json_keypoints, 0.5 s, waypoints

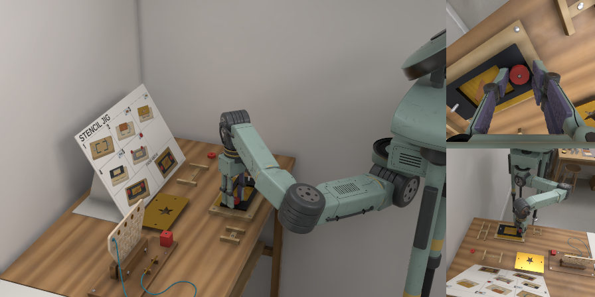R 649 134 53, 0 0 -100, 34 94 0, 37. Base. Camera -103 1495 1048, 44 -76 -47, -86 -51 1
{"arm": {"points": [649.6, 134.0, 173.2, 639.6, 107.3, 53.2, 658.6, 160.6, 53.1]}, "base": [0.0, 0.0, 0.000]}

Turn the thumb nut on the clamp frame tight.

{"arm": {"points": [647.9, 133.2, 173.6, 665.4, 110.8, 53.6, 630.9, 156.2, 53.6]}, "base": [-0.5, -0.1, 0.000]}
